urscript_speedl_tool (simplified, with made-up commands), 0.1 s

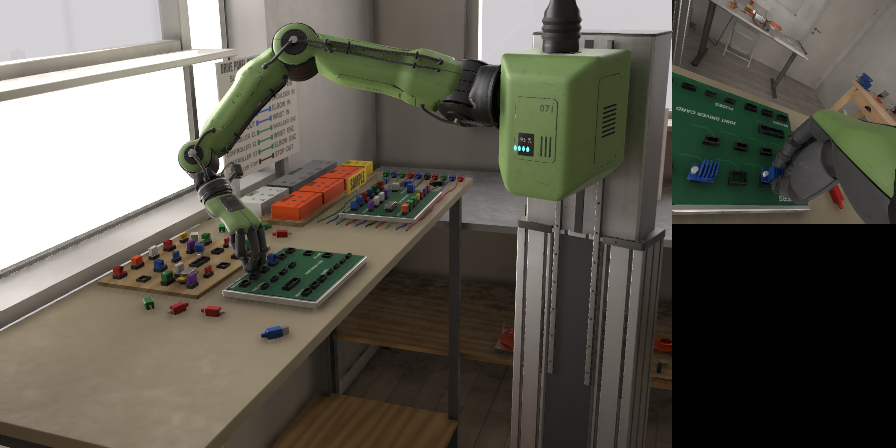R -181 498 1353, 6 100 -5, 66 -8 -74, 1, tips 15 38 124, 24 60 125, 7 48 124, -10 43 55. Base. Camera 545, -1 30 95, 100 4 0

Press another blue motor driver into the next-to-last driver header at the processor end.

speedl(in_tool([-0.003, -0.002, -0.013, 0.00, 0.00, 0.00]), a=5)
rq_move(255)
set_thumb([0.000, 0.000, 0.000])
set_index([0.000, 0.000, 0.000])
set_middle([0.000, 0.000, 0.000])
set_ring([0.000, 0.000, 0.000])
set_base([0.000, 0.000, 0.00])
